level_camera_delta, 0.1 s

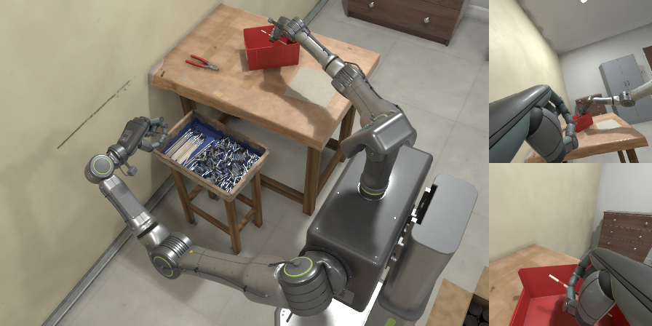R 44 1294 1679, -50 83 25, 31 -10 95, 0, tips 21 47 128, 22 65 130, 8 53 75, -12 51 67, -26 50 61. L -314 1082 945, 60 65 47, -18 68 -71, 0, tips 21 -47 128, 23 -63 131, 8 -53 75, -12 -51 67, -26 -50 61. Camera 1601, -5 80 60, 100 6 0

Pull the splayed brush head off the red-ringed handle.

R500500500500500500501t500497500i500502500m500500501r500500501l500500501 L500500500500500500500t501480487i503518488m500500500r500500500l501500500
